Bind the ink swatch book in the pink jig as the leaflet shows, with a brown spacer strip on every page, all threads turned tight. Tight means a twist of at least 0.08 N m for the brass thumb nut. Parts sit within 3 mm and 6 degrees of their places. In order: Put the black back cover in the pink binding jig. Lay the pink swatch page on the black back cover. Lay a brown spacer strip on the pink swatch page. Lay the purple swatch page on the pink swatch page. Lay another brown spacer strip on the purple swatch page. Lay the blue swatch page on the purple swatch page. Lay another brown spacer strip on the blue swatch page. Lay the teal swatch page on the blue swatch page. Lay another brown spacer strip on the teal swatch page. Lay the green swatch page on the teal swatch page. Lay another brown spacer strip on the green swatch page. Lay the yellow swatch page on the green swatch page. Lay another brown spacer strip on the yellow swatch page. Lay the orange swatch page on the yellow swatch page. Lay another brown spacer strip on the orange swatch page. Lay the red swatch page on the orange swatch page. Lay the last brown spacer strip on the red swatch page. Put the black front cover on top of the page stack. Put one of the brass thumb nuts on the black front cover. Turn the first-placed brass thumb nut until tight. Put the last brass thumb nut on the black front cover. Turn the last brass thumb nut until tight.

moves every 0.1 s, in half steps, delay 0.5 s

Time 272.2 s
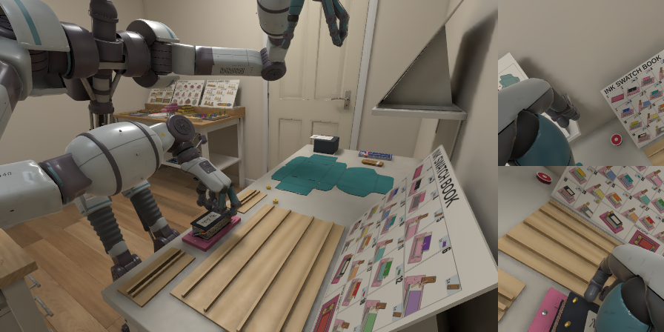C521 R481594398500600501582501442031t523523635i524593637m509556578e391544319 L546481431500600500416500554119t522514652i530370654m506370654e531491541

hold
Rt500503500i500497500
Rt500501500i500499500
Rt500499501i500501501
Rt499499501i500501502
Rt497499503i499502503
R500502502t499498504i499502504
Rt499499503
Rt499500502i499501503
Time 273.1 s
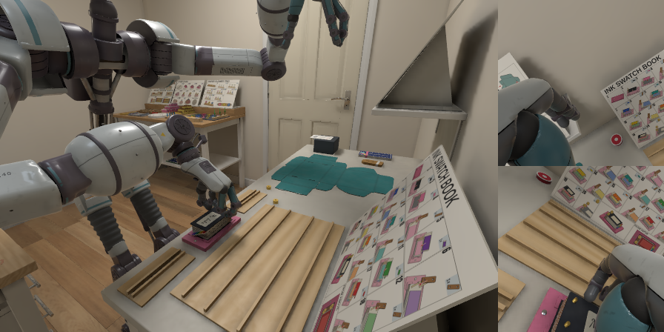C521 R481594398500600501582501443031t523523636i524593637m509556578e391544319 L546481431500600500416500554119t522514652i530370654m506370654e531491541

R500498500t499500501i500500501
R500492500t499500501e506492495
R500484500i500499500
R500476500t501500500
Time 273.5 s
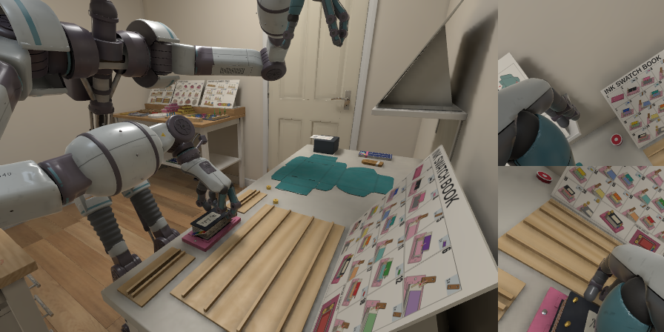C521 R481594398499600501582501442035t522520639i523596641m509556578e391544319 L546481431500600500416500554119t522514652i530370654m506370654e531491541

R504470504500488500500t502500499i500499499m500499504
R513466509500466500500i500500499m500500507
R515470509500462500500m500501509e498458476
R509484505502478500500m500500508
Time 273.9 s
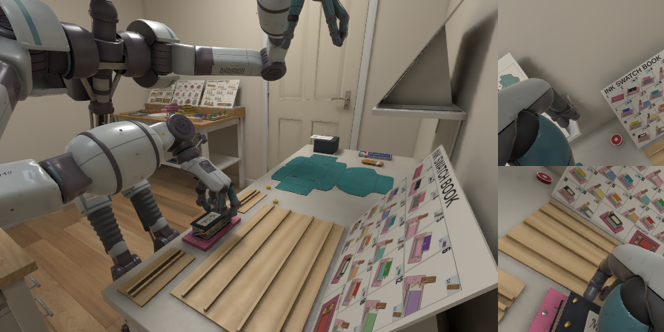C521 R481593398500600501582501443036t521520641i523597642m509556578e392544318 L546481431500600500416500554119t522514652i530370654m506370654e531491541

Rm500499506
Rm500499505
R500500500500500500500
R509498507500486500500t501503494i501497494
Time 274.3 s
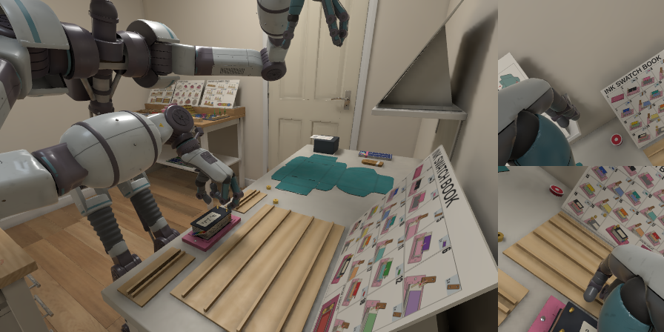C521 R483587399499600500589501455035t522520640i523596642m509555584e393540316 L546481431500600500416500554119t522514652i530370654m506370654e531491541

R524494518500464500500t502506493i502494493
R537492525500448500500t502509495i502491495
R541492528502444500500t501503498i501496499e515462486
R541496530504442498500i500496500e519458490
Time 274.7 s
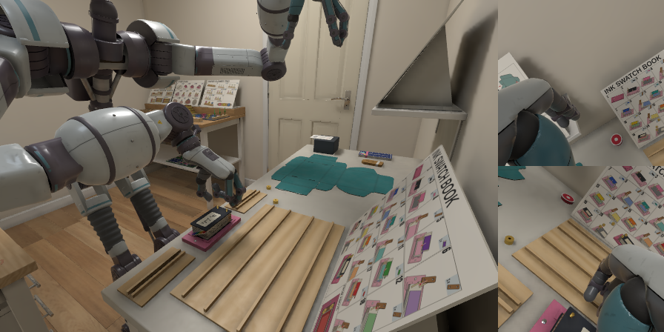C521 R483586399499600501592501460035t522520640i523596642m509554592e392536314 L546482431500600500416500554119t522514652i530370654m506370654e531491541

R541498530504442498500i500498500
R541500528502442498500t500501500
R541498528502442500500t500501500
R541498530504442500500t500503499i500497499m500500499
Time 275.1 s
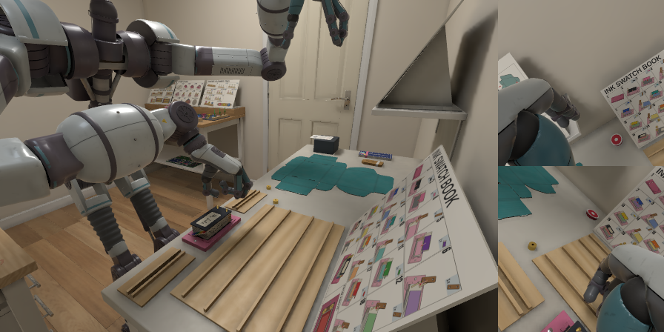C521 R488585403498600500599502486024t524527634i525588635m509554593e394533313 L546481431500600500416500554119t522514652i530370654m506370654e531491541

R543498530504442500500t500501500i500499500m500500501
R541500528504442500500m500500501e555458511
R543500530504442500500t500502500i500501500m500500501e562460518
R543500530502442498500i500501500
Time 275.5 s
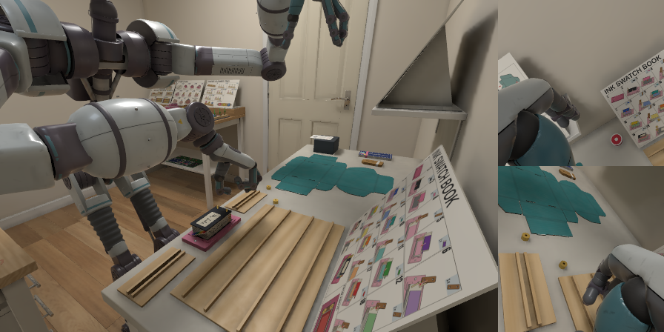C521 R497585409499600499596502528022t524527633i525586635m509554593e399525312 L546482431500600500416500554119t522514652i530370654m506370654e531491541

R543500530502442498500
R541502530502442500500
R541502530502444500500
R541506530502444500500
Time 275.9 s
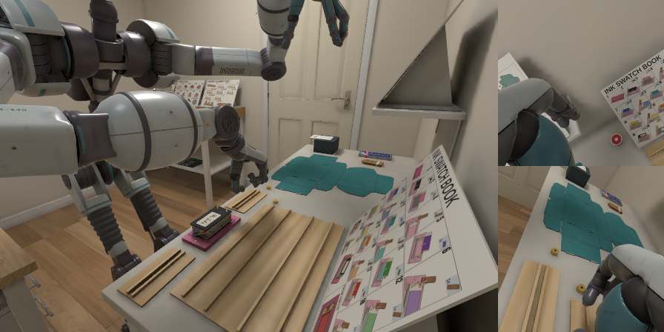C521 R505585415499600499576502565020t524529633i525585635m509554593e410517314 L546482431500600500416500554119t522514652i530370654m506370654e531491541

R539512528500442500500
R539518526500442500500e569518568
R535524527500442500500e569516572
R530530523500442500500e564518574
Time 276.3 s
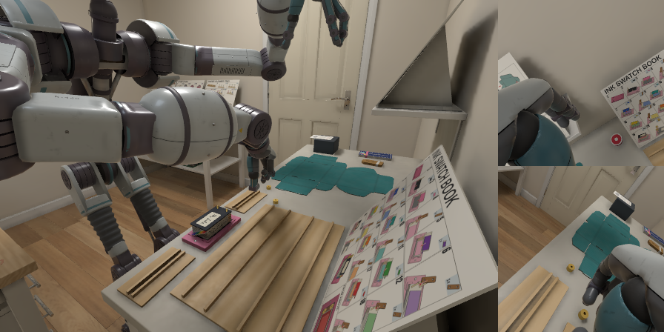C521 R514585422499600500542501591019t524531633i525585635m509554593e423514320 L546482431500600500416500554119t522514652i530370654m506370654e531491541

R524540518498444498500e558520575
R517540510498450498500e549514566
R507536505498458500500e537510553
R502524502498470500500
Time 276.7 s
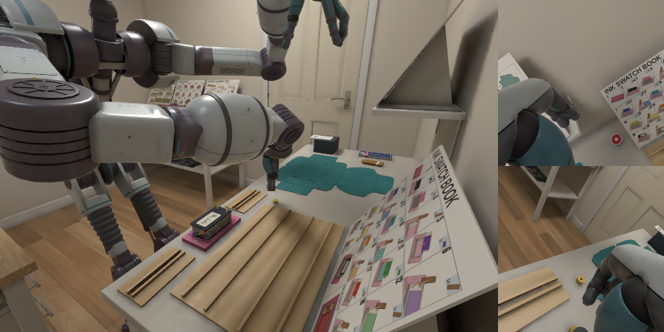C521 R522588427499600500501500600019t524531633i525585635m509554593e437518332 L546481431500600500416500554119t522514652i530370654m506370654e531491541

R502510500
hold
hold
hold
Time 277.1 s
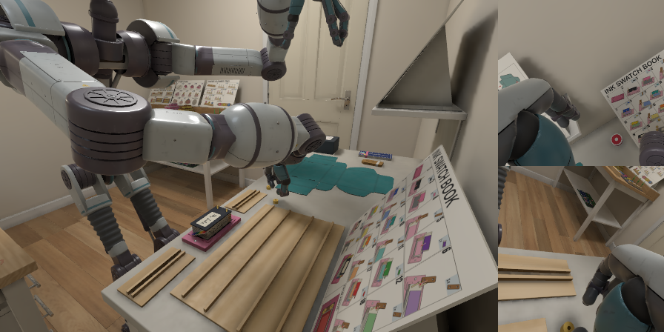C521 R527595431500600500463499593019t524531633i525585635m509554593e449522347 L547482431500600500416500554119t522514652i530370654m506370654e531491541

R500514498
R498526496
R498530498
R500522498
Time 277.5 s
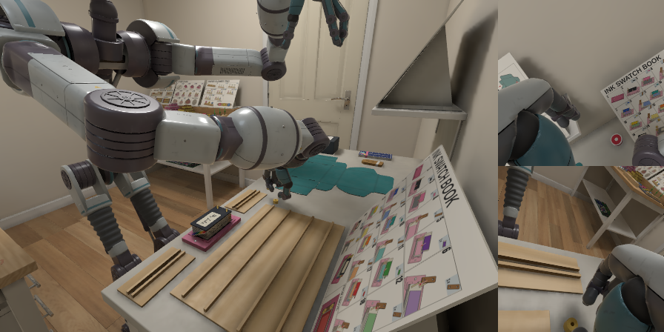C521 R527598431500600500454500589019t524531633i525585635m509554593e452523352 L546481431500600500416500554119t522514652i530370654m506370654e531491541

R500518500
R498514500500500498500
R500510500
R500506498
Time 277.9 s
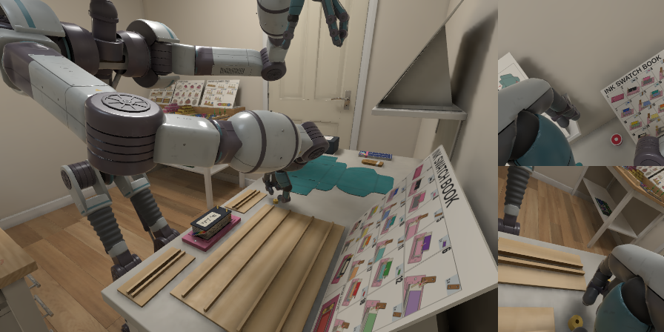C521 R527601430500600499455500589019t524531633i525585635m509554593e451525352 L546482431500600500416500554119t522514652i530370654m506370654e531491541

hold
R500502500
hold
hold
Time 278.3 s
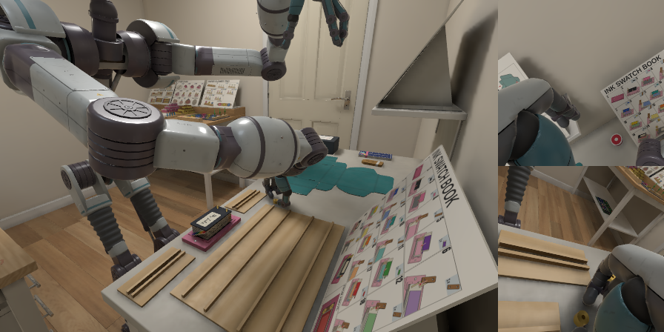C521 R527605430500600499455501589019t524531633i525585635m509554593e451527353 L546481431500600500416500554119t522514652i530370654m506370654e531491541

R500502500
R500504500
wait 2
R500504498t500501501i500499501
Rt499504501i500496501
hold
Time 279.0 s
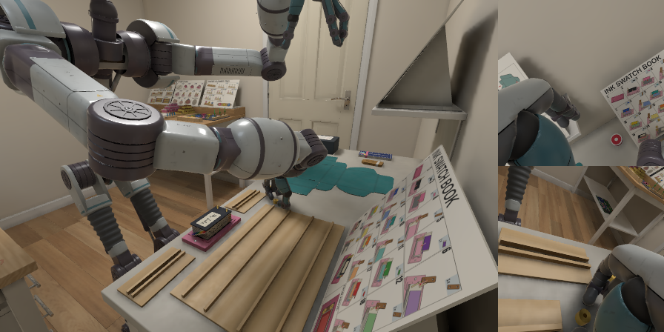C521 R527605430500600499455501589019t524531633i525585635m509554593e451528353 L546481431500600500416500554119t522514652i530370654m506370654e531491541

Rt500504500i501496501
Ri500495500
hold
Rt500502499i500496500
Rt500502500i500496501
R500504500t500503500i500496501
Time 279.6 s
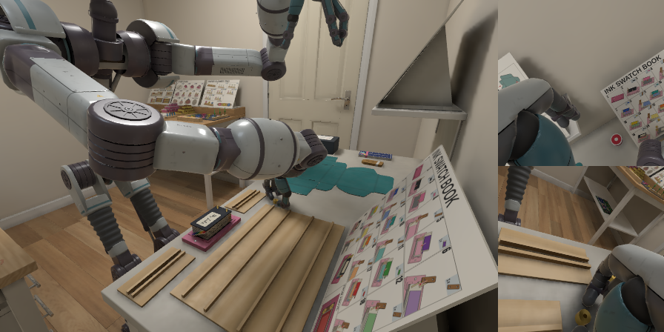C521 R527605430500600500455500589014t524534634i526582635m509554593e451528353 L546481431500600500416500554119t522514652i530370654m506370654e531491541

Rt500503500i500496501
Rt500504500i500496501
Rt500500499i500500501
Rt500501498i500499499m500500498
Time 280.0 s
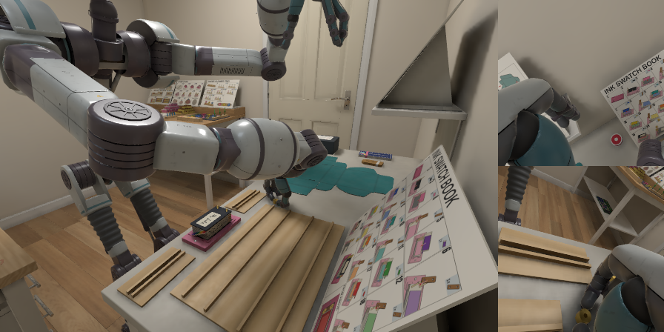C521 R527606430500600500455501589009t524536633i526578635m509554593e451528353 L546482431500600500416500554119t522514652i530370654m506370654e531491541

Rt501504498i501497498m500499496
Rt501505498i501496498
Rt501505499i501495499m500500496
Rm500500496
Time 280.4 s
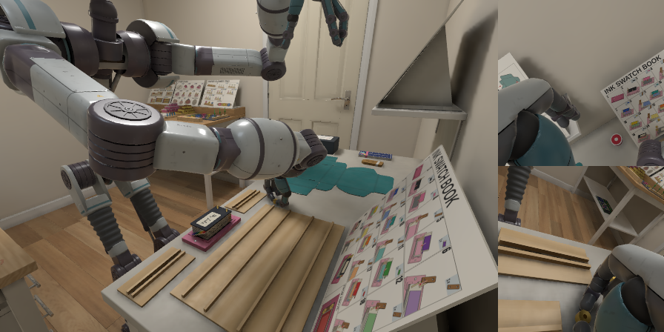C521 R527605431500600499455501589004t524539634i527573635m509554593e451528353 L546481431500600500416500554119t522514652i530370654m506370654e531491541

Rm500500496
Rt501505499m500500496
Ri501495498m500500496
hold
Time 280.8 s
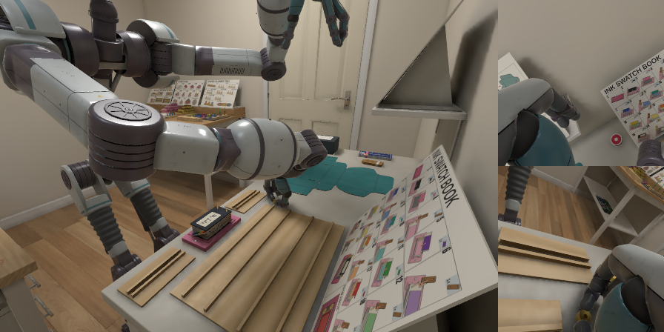C521 R527606430500600499455501589003t524540632i527573634m509554590e451528353 L546482431500600500416500554119t522514652i530370654m506370654e531491541

R500502498t501505498m500500496
hold
R500500498
R500498498m500502498
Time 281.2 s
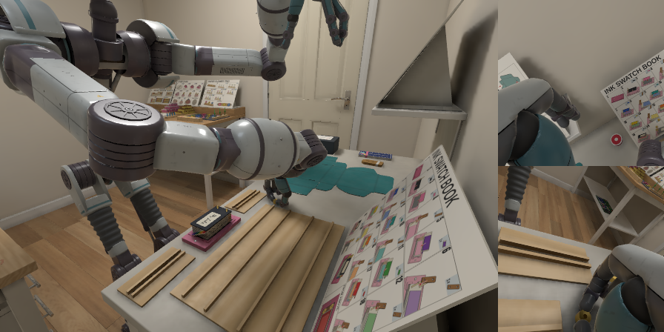C521 R527606430500600499455501589003t524540633i527572634m509554585e451528353 L546481431500600500416500554119t522514652i530370654m506370654e531491541

R500492500e502490496
R500482500500502500500e501486494
R498462498500512500500e492482479
R493444495502524500500e480476458
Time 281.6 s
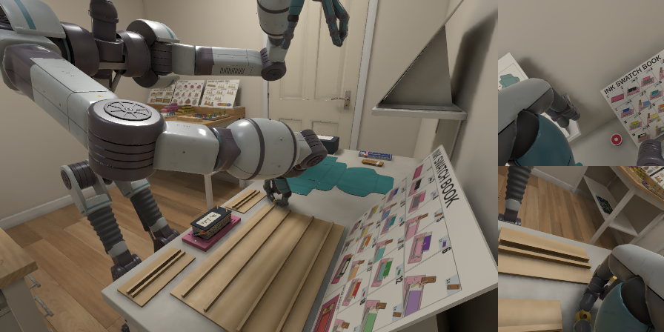C521 R527606430500600499455501589002t524540633i528572634m509554580e451528353 L546481431500600500416500554119t522514652i530370654m506370654e531491541

R482426484502538500500e461468431
R467418469500548500500e441462411
R447434449500552500500e415466396
R427462435502554502500e395476392
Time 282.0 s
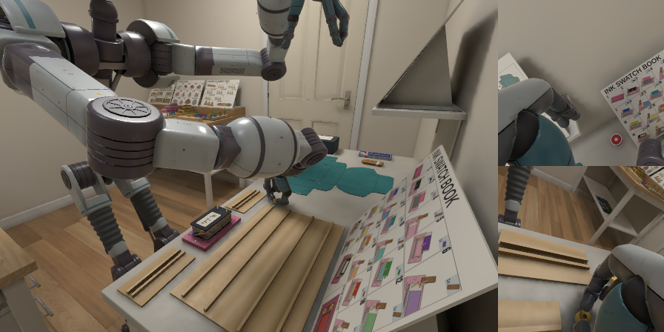C521 R527604430500600499455501589003t524540633i528572635m509556579e451526352 L547481431500600500416500554119t522514652i530370654m506370654e531491541

R416486426502554502500e379484395
R416494426502554500500e372484406
R421498429502550500500e376484422
R427500437502546502500e385484437
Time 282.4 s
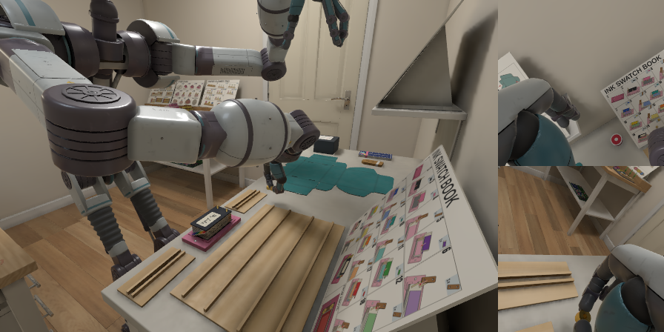C521 R523590427501600499479502598003t524540633i528572635m509556579e443520339 L547482431500600499416500554119t522514652i530370654m506370654e531491541

R438508446502540502500e403488451
R451514455502532502500
R467520471500524502500
R482520484500518500500
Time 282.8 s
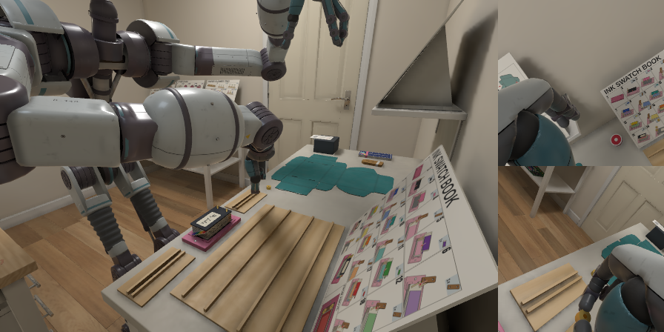C521 R507584413501600498518501598003t524540633i528572635m509556579e420515318 L546481431500600499416500554119t522514652i530370654m506370654e531491541

R493518495500510500500
R498510496
hold
hold
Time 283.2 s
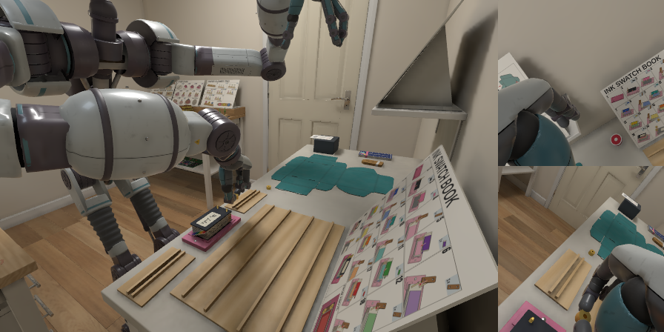C521 R494586401500600500546500589003t524540633i528572635m509556579e398512307 L546482431500600500416500554119t522514652i530370654m506370654e531491541

R500500500500502500500
hold
hold
R498500500
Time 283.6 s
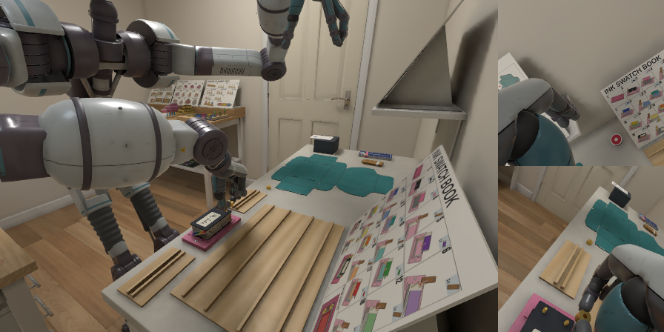C521 R491589399500600500554500584003t524540633i528572635m509556579e394513306 L546481431500600500416500554119t522514652i530370654m506370654e531491541

R496502500
R492504501
R490504503
R488504503t502505498
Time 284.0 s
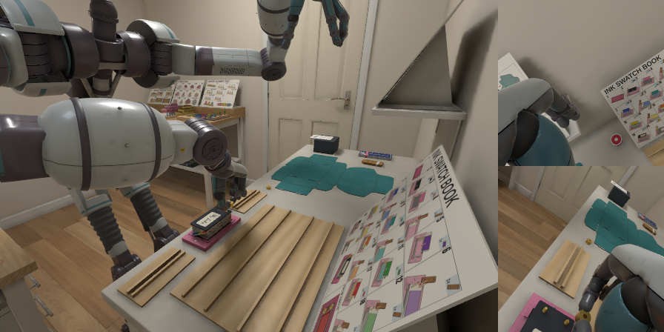C521 R491589399500600500555500584003t524540633i528572635m509556579e394513306 L546481431500600500416500554119t522514652i530370654m506370654e531491541

R490506501
R492508501
R494508501
R496508500
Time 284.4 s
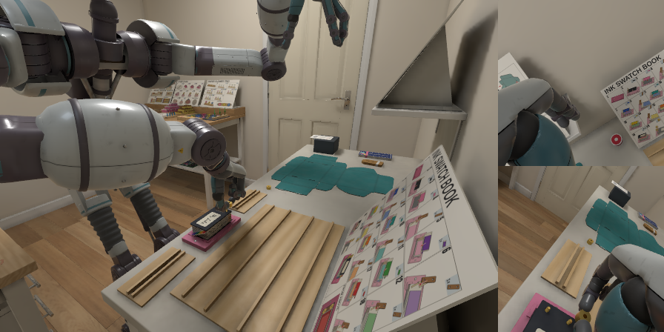C521 R490590399500600500555500584003t524540633i528572635m509556579e393514306 L546482431500600500416500554119t522514652i530370654m506370654e531491541

R498508500
R500506500
R500506500
R500506498
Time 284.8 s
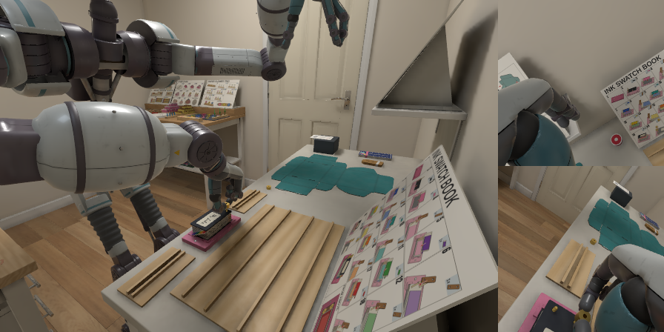C521 R488591399500600500555500584003t525540633i528572635m509556579e392514306 L546481431500600500416500554119t522514652i530370654m506370654e531491541

hold
R500500500
hold
hold
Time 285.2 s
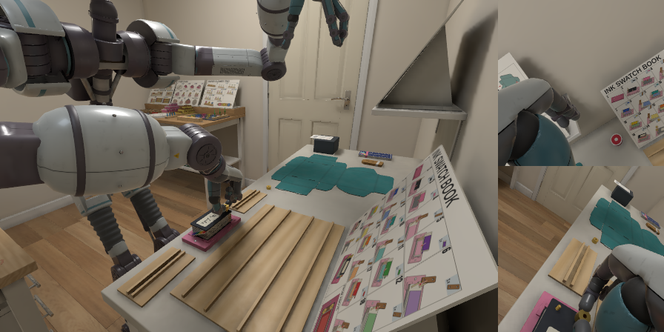C521 R488592399500600500555500584003t525540633i528572635m509556579e391515306 L546481431500600500416500554119t522514652i530370654m506370654e531491541

hold
hold
hold
hold
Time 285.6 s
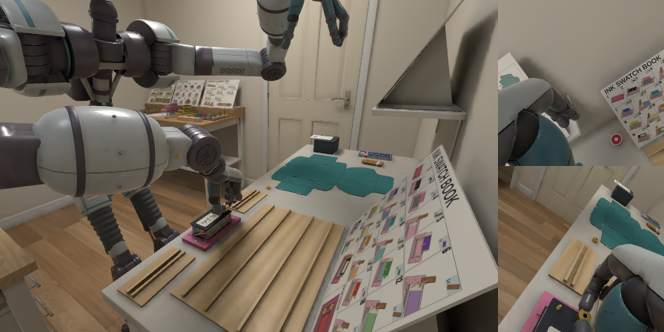C521 R488593399500600500555500584003t525541633i528572634m509556579e391515306 L546481431500600500416500554119t522514652i530370654m506370654e531491541

R502500498
hold
hold
R500502498
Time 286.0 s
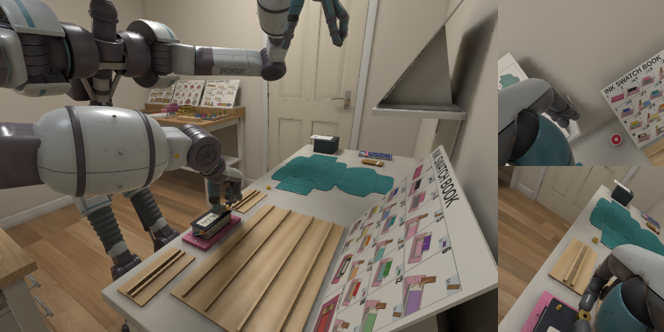C521 R488593399500600500555500584003t525541633i528572634m509556579e391515306 L546481431500600500416500554119t522514652i530370654m506370654e531491541

R500504498
R500504500
R500506500
hold
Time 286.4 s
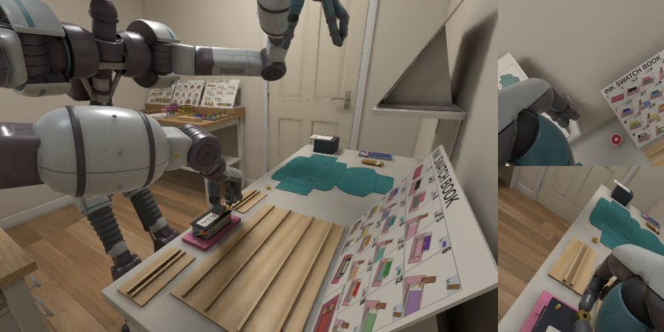C521 R488593399500600500555500584003t525540633i528572634m509556579e391515306 L546481431500600500416500554119t522514652i530370654m506370654e531491541

R500500500
hold
hold
hold
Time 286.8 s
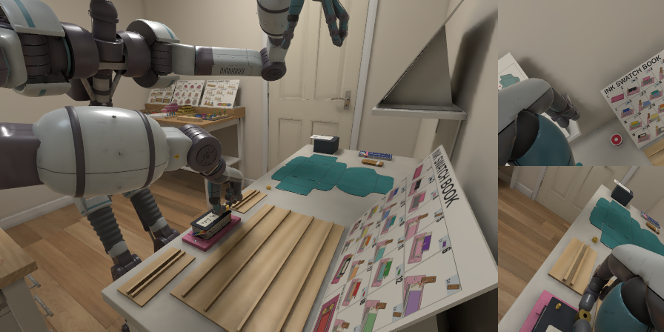C521 R488593399500600500555500584003t525540633i528572634m509556579e391515306 L546481431500600500416500554119t522514652i530370654m506370654e531491541

hold
hold
hold
R502500500
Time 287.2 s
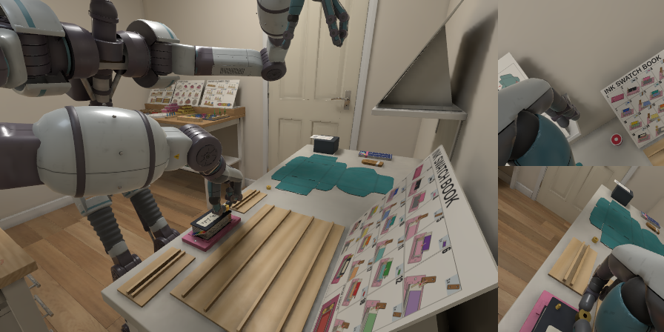C521 R488593399500600500555500584003t525540633i528572634m509556579e391515306 L546482431500600500416500554119t522514652i530370654m506370654e531491541

R502500502
hold
hold
R500502500
hold
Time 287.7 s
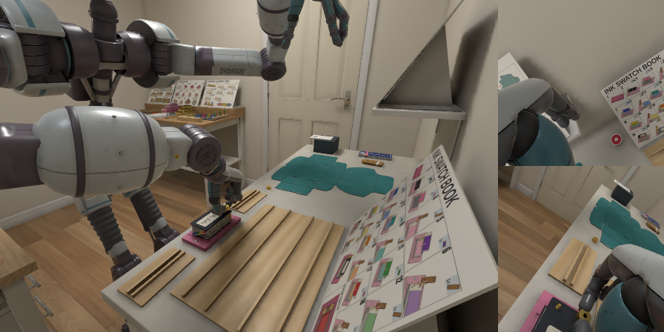C521 R488593399500600500555500584003t525540633i528572634m509556579e391515306 L546481431500600500416500554119t522514652i530370654m506370654e531491541

R500504500
R500504500
R500504500
R500504500
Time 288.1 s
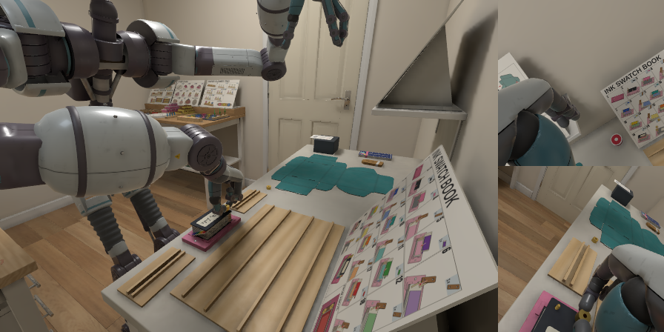C521 R488593399500600500555500584003t525540633i528572634m509556579e392515306 L546482431500600500416500554119t522514652i530370654m506370654e531491541

hold
hold
Rt502505499
Rt501502499i500498499
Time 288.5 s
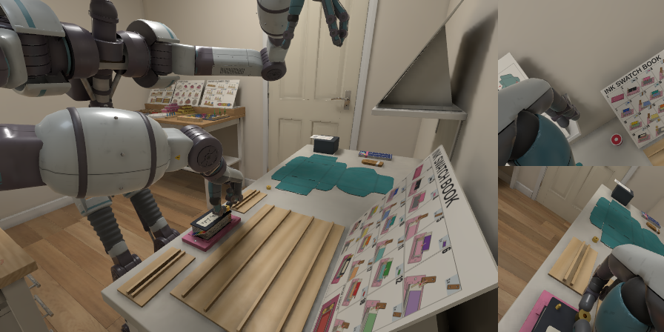C521 R488593399500600500555500584003t525540633i528572635m509556579e392516306 L546481431500600500416500554119t522514652i530370654m506370654e531491541

Rt499500500i500500501
Rt500499500i500501500
Ri500501500
Rt500499500
Rt500498500i500502500
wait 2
R500498500t500501500i499502500m500499504
R500496500m500498508
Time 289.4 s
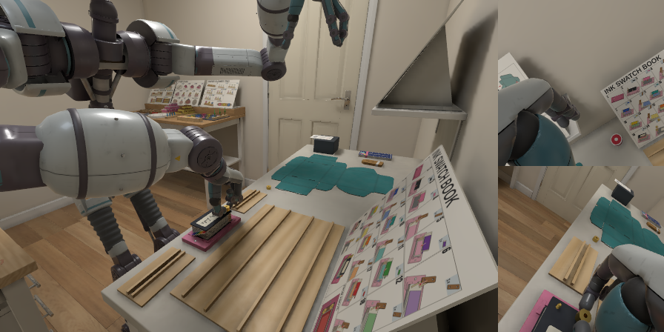C521 R488594399500600500555500584005t525539633i527574635m509556579e392516306 L546482431500600500416500554119t522514652i530370654m506370654e531491541

Rm500498509
R500498500i500501500m500499509
Rm500500506
hold
Rm500501502
Rt500504500i500497500
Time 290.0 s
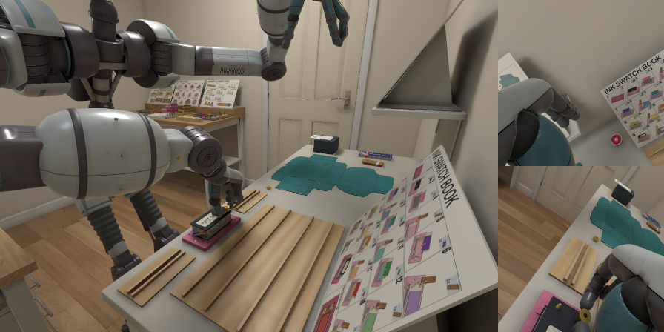C521 R488594399500600500555500584007t524538633i527577635m509555582e391516306 L546481431500600500416500554119t522514652i530370654m506370654e531491541

Rt500505500i500496500
Rt499500500
Rt500498500
Rt500501499
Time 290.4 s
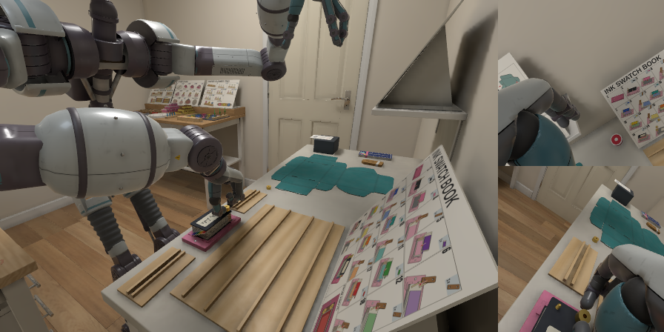C521 R488593399500600500555500584007t524538633i527577635m509554592e391516306 L546481431500600500416500554119t522514652i530370654m506370654e531491541

Rt501504499i501497499m500500497
Rt501506498i501496498m500499496
hold
Rt500505498i500495498m500500496
Rm500500496
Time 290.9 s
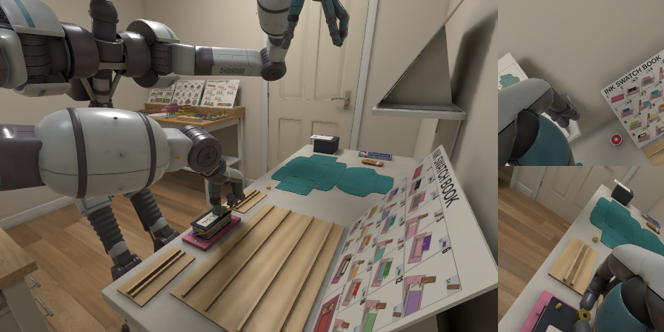C521 R488593399500600500555500584005t524539633i527574635m509555592e391516306 L546481431500600500416500554119t522514652i530370654m506370654e531491541

Rm500500496
Rm500500496
Rm500500496
hold
